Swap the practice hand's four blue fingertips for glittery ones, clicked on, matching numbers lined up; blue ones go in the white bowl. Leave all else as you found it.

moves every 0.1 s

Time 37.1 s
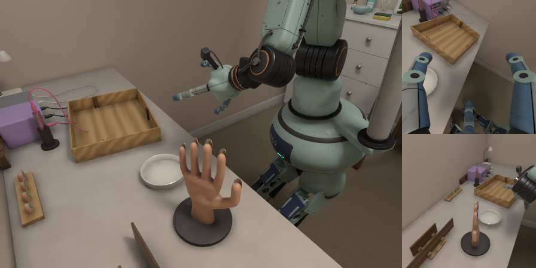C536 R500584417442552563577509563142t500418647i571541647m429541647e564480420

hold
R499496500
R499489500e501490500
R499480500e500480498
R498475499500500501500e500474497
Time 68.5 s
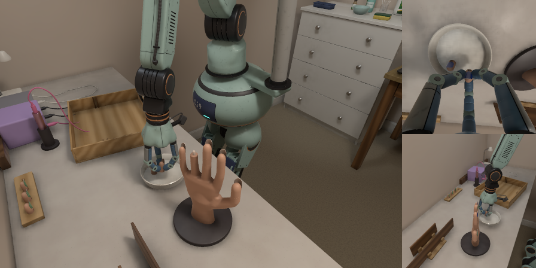C536 R471629386496600494532495405010t500485647i513506646m491505646e489489427

R500522499t501518490
R500518500t501514493i487490492m509491494
R500511500t500505498i496496498m503497498
R500504500t500499500i501500500m499500500
Rt500497500i503501500m497501500
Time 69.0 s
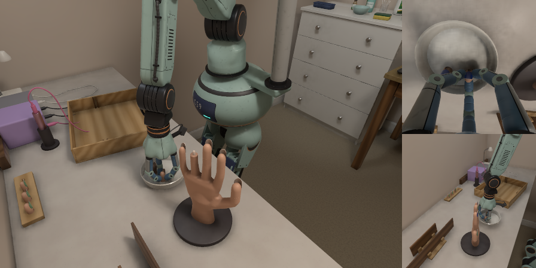C536 R471636385497600494532495405012t500484647i514507647m490506646e487495423

Rt500495500i504502500m496502500
Rt500492499i507505500m490506500
Rt500495499i505504500m492505500
Rt500498500i503502500
Rm498501501
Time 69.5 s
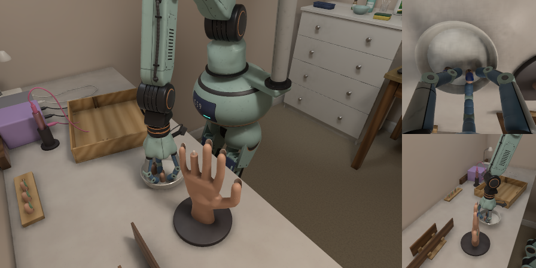C536 R471636385496600494532495405029t500477646i520511647m481511646e487495423

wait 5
R500501500
hold
hold
hold
R500488500
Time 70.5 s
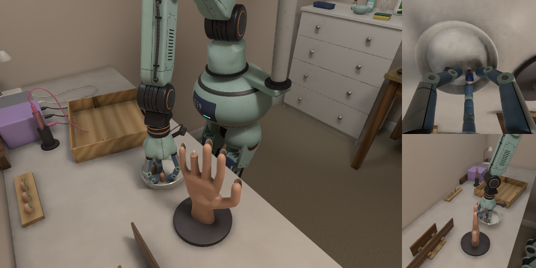C536 R471637385496600494532495405030t500477647i520511647m480511647e487495423

R498475500i499500500
R491469497498500501500
R481471494496500502500t500501500m502499500
R467479488494500504500i499500500m501500500
R457488484493500506500
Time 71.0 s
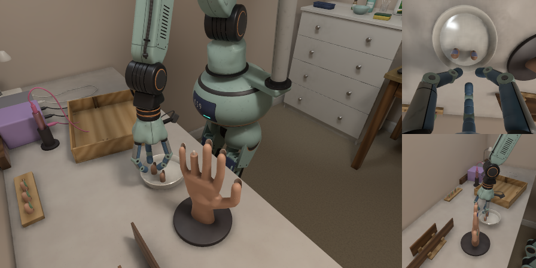C536 R462623383493599488532491406028t500478647i519511646m481511647e488487431

R452495482494500506500
R450496481495500505500t500501500
R450497481495501505500
R450498482496501505500
R450498482497501505500
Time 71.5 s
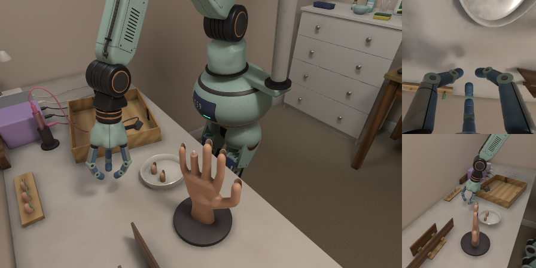C536 R436621373484597479533485407027t500479647i519511646m481511647e478493431

R450498481497500505500
R450499481498500504500
R451500482499501503500
R450501482500501502500
R450502481501501501500
